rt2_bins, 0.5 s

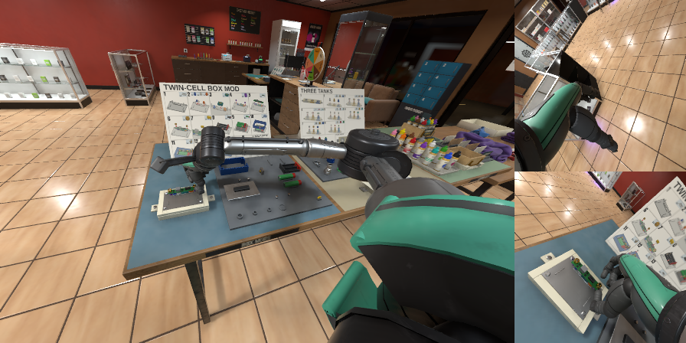R 536 -194 36, 5 0 -100, 100 -4 5, 15, tips 17 26 107, 17 68 108, 6 43 74, -10 40 66, -22 40 59. L 477 359 298, 0 0 -100, -85 -53 0, 96, tips 15 12 123, 21 -106 124, 4 -106 125, -13 -107 122, -28 -104 102. Base. Head -40 30. Camera 130 -59 399, 59 -56 -59, -64 -76 9

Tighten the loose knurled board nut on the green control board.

0 128 127 128 128 128 128 243 128 131 128 129 122 128 128 128 128 128 128 128 128 128 128 128 128 128 128 128 128 0 128 128 128 128 128 128 128 128 128 128 128 128 128 128 128 128 128 128 128 128
